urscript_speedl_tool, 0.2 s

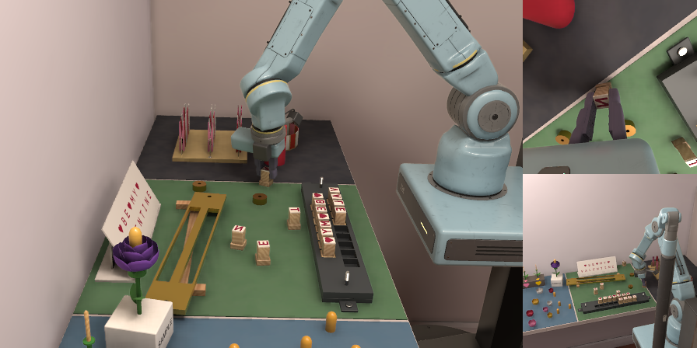R 40 509 1139, 10 97 23, 91 1 -42, 18. Camera 540, 2 41 91, 100 -4 0

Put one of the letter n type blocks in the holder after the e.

speedl(in_tool([0.004, 0.000, -0.014, 0.00, 0.00, 0.00]), a=5)
rq_move(216)
